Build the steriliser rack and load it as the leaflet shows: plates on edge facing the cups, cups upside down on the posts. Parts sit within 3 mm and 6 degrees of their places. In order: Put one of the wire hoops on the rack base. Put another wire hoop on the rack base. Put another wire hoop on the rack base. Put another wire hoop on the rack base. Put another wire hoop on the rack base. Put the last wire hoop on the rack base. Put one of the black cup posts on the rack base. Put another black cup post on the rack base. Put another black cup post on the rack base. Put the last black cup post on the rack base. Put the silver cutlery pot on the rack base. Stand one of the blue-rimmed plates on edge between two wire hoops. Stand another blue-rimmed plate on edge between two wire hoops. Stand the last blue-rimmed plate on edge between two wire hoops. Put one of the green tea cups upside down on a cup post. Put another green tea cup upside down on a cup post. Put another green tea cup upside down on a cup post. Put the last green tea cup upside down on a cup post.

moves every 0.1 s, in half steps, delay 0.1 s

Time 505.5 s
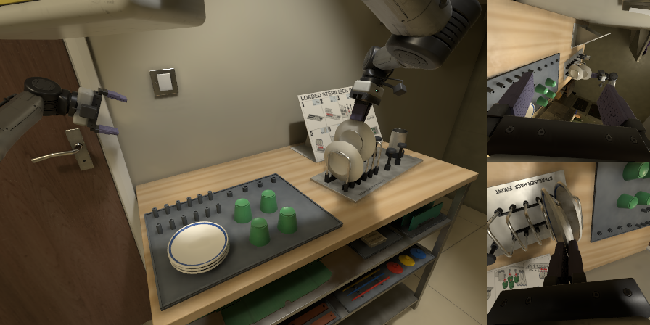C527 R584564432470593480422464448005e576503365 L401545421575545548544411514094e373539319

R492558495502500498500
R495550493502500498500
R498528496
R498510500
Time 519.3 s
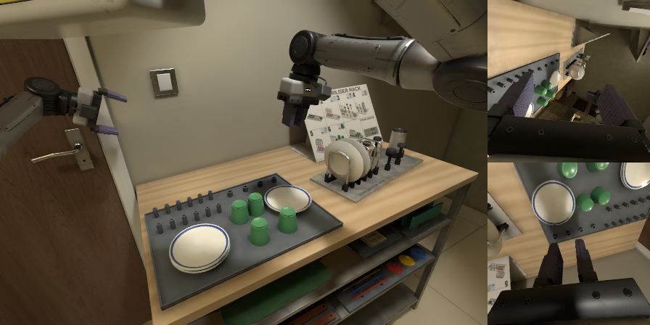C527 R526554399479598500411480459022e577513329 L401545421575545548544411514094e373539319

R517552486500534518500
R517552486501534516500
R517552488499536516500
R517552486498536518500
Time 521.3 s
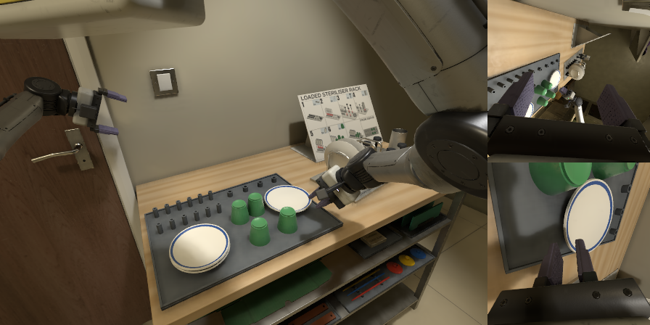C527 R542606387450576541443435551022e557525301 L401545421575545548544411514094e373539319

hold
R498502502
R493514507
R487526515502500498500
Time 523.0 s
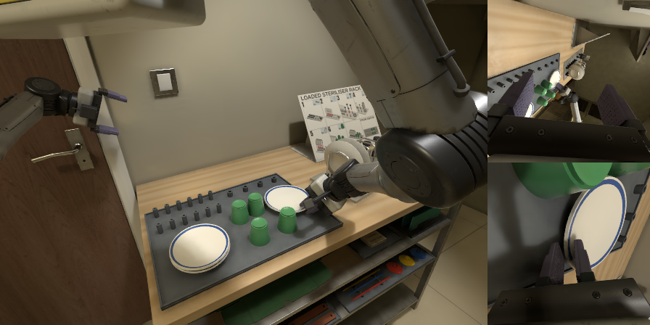C527 R537616393452577542442436550014e550533308 L401545421575545548544411514094e373539319

hold
R502504498
hold
hold
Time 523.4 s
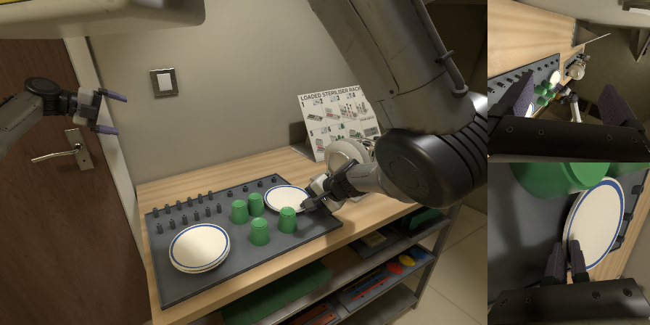C527 R537616393451576542442435549010e550533308 L401545421575545548544411514094e373539319

R502484496
R504466496
R507452495
R507446495496500496500
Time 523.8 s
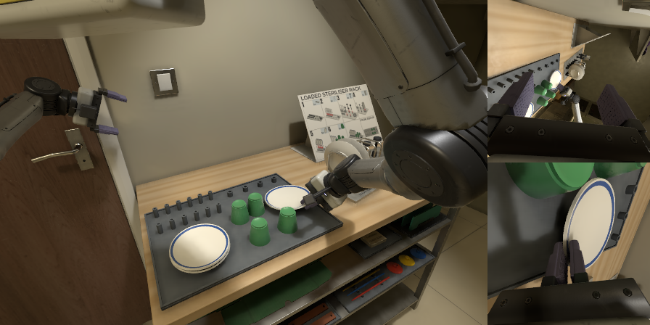C527 R537611393451576543442435550008e552531306 L401545421575545548544411514094e373539319

R505442494489500489500
R504442496484500482500e533470487
R502446498480500478500
R498448502478500476500
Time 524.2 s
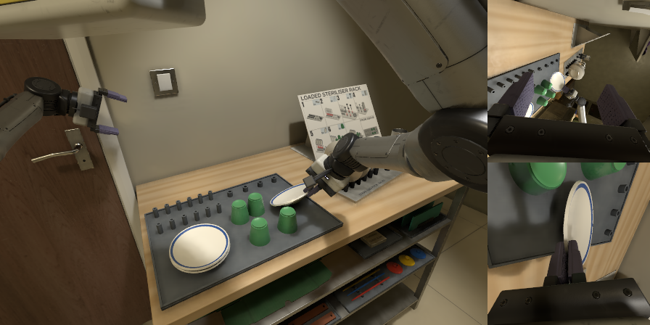C527 R538600392458583536437445554005e558525302 L402545421575545548544411514094e373539319

R496454504478500476500
R493460507478500476500
R493464507478500476500
R499462508478504476500
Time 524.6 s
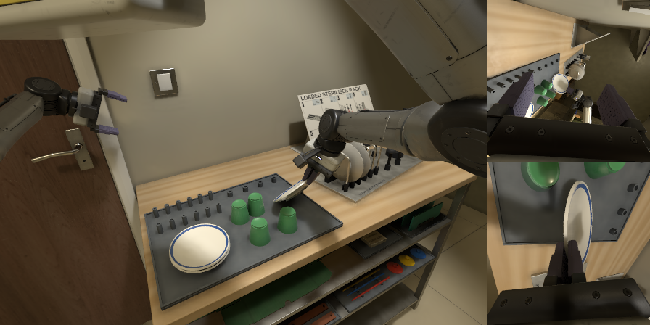C527 R537591393474594522429466562005e562523305 L401545421575545548544411514094e373539319

R522460498480514482500
R549458488481524490500
R574456479484532497500
R585456476486536501500
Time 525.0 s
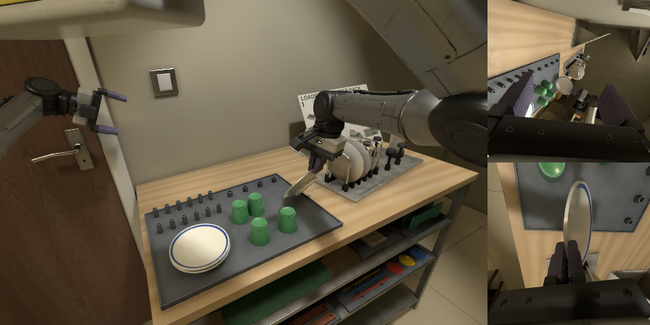C527 R543583392487599510434484573005e564522309 L401545421575545548544411514094e373539319

R589458474486538501500
R589460474486538501500
R584458478486538501500
R580458483486538501500
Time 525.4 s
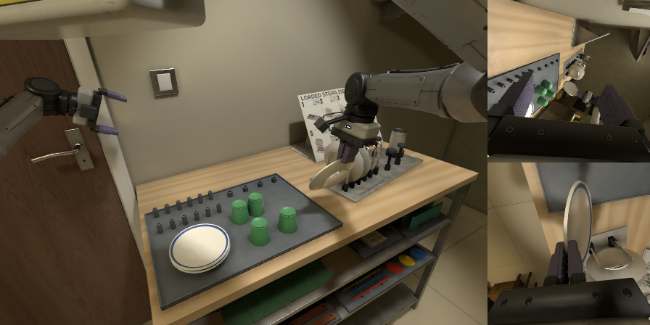C527 R561574386488599504456491589005e571513305 L401545421575545548544411514094e373539319

R573458491486538501500
R564458500488538501500
R555458511488538501500
R550458521486538501500
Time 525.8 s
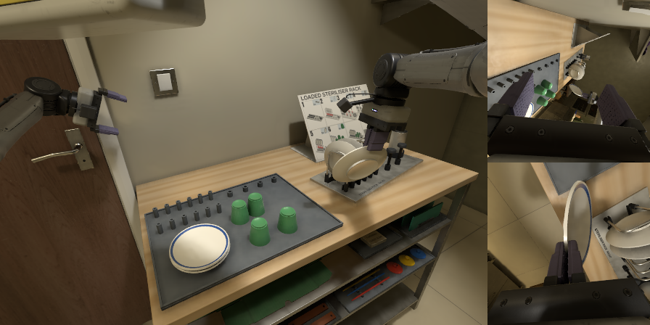C527 R576566385487599497482500598005e575508305 L401545421575545548544411514094e373539319

R546456528486538501500
R541456532486538501500
R537458532488538499500
R537458533488538499500
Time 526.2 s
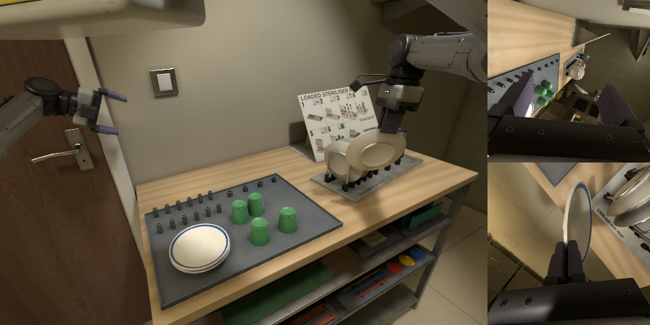C527 R585557391485598491509511599005e578507313 L401545421575545548544411514094e373539319

R533458539486538501500e519484554
R528456547486538503500e527468561
R519456560486538501500e526466569
R508456571488538499500e519474578
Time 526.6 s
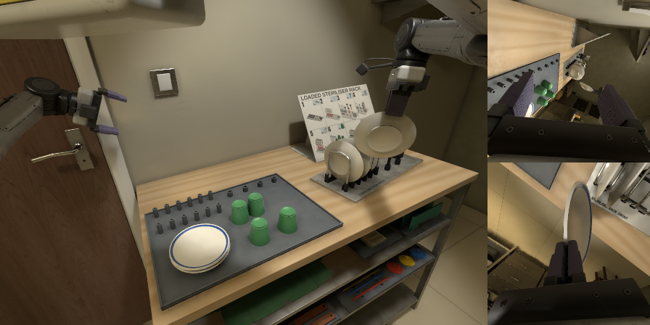C527 R591548399481597486535520591005e582504324 L401545421575545548544411514094e373539319

R497458582488538501500e512476587
R494460588488538501500e508474593
R494470590488538501500e501478599
R492486590488538501500e493482598
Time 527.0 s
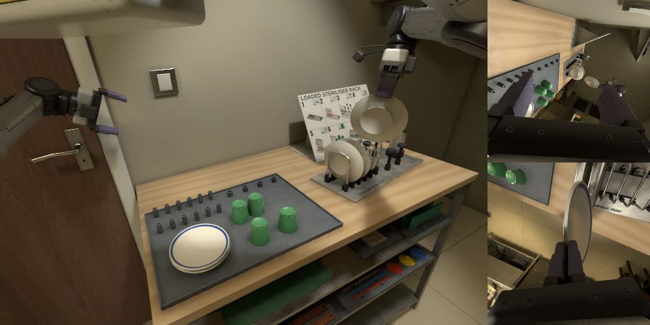C527 R590541416477596482558528576005e585499341 L401545421575545548544411514094e373539319

R492508590488538501500e481492601
R492528586488536501500e469504602
R494544562490524499500
R497550534496514500500
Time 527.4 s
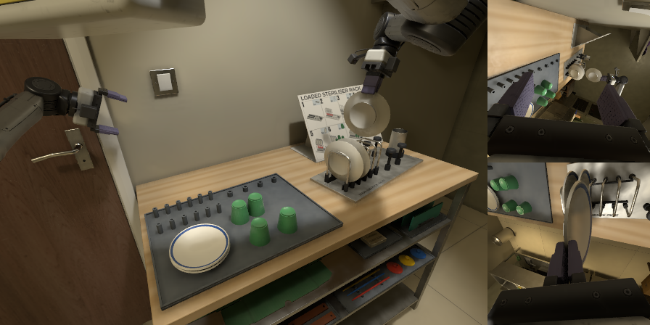C527 R589543433471594480575535556005e581497362 L401545421575545548544411514094e373539319

R501536510
hold
hold
hold
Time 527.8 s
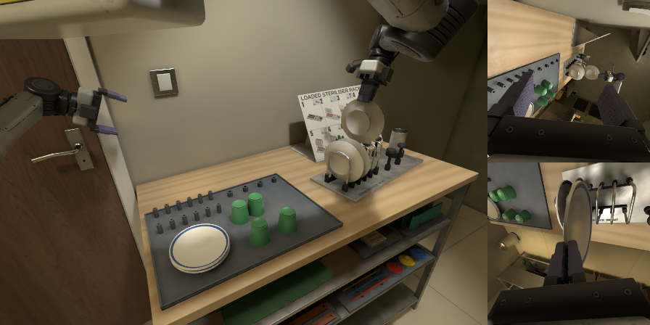C527 R589549436470594481577535552005e577499367 L401545421575545548544411514094e373539319

R502514498500500504500
R506528499499500508500
R510536501503500508500
R512538503505500507500
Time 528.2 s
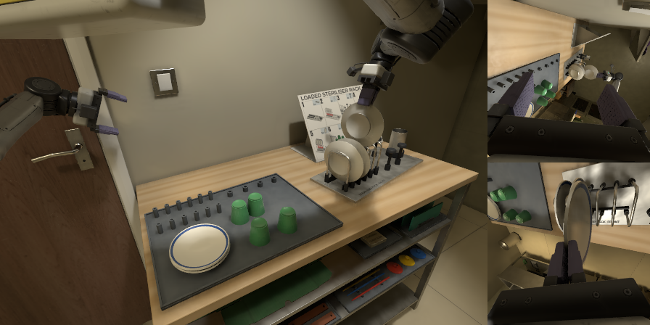C527 R589553436467592480576538552005e576500368 L401545421575545548544411514094e373539319

R514540501508500505500
R510544499508500505500
R506550497510500505500
R501556492510500505500
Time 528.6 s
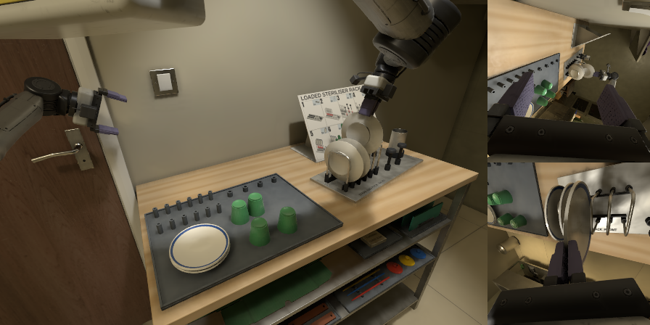C527 R592561436464592485575538554005e574502370 L401545421575545548544411514094e373539319

R497560492510498505500
R497562492510498503500
R497558492508500503500
R497550492508500503500
